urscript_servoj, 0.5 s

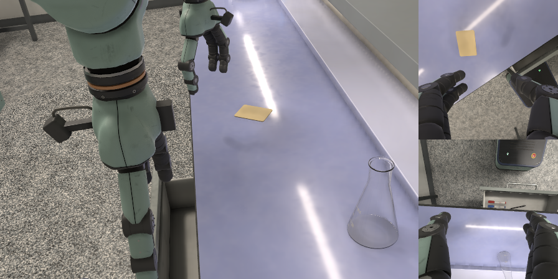R joints 3 28 -1 101 -41 61 -95, 582 -310 207, 0 0 -100, 0 100 0, 152, tips 0 -92 177, 15 90 178, -15 90 178. L joints -13 49 -21 84 -21 57 44, 673 239 130, 0 0 -100, -54 -84 0, 95, tips 0 59 176, 15 -58 178, -15 -58 178. Torso joints 539. Camera 670 -721 578, -1 84 -55, 99 -6 -11
servoj([0.0553, 0.4959, -0.0261, 1.7598, -0.7179, 1.0587, -1.6597]) # right
rq_move(0) # right
set_thumb([0.000, -0.092, 0.177]) # right
set_index([0.015, 0.090, 0.178]) # right
set_middle([-0.015, 0.090, 0.178]) # right
servoj([-0.2355, 0.8508, -0.3745, 1.4648, -0.3627, 1.0020, 0.7736]) # left
rq_move(96) # left
set_thumb([0.000, 0.059, 0.176]) # left
set_index([0.015, -0.058, 0.178]) # left
set_middle([-0.015, -0.058, 0.178]) # left
set_torso([0.539])

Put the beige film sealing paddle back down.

halt
